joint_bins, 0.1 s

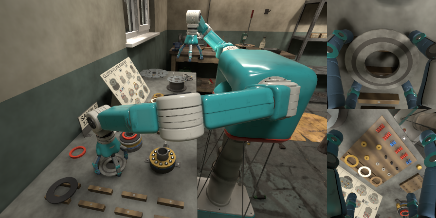R joints 91 87 -45 130 128 -106 -18, 280 -292 1152, 0 0 -100, 0 100 0, 126, tips 0 -72 123, 71 0 123, 0 71 123, -71 0 123. L joints 87 53 -100 70 -74 68 -104, 563 326 873, -1 1 -100, -70 -72 0, 97, tips 0 56 124, 57 0 124, 0 -54 124, -56 0 124. Torso joints 430. Camera 318 713 1366, 11 -85 -51, -99 -13 1

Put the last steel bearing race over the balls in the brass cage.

128 128 128 128 128 128 128 255 128 128 128 128 128 128 128 128 128 128 128 128 129 129 128 130 128 128 129 159 128 127 128 127 128 129 128 130 128 129 128 128 128
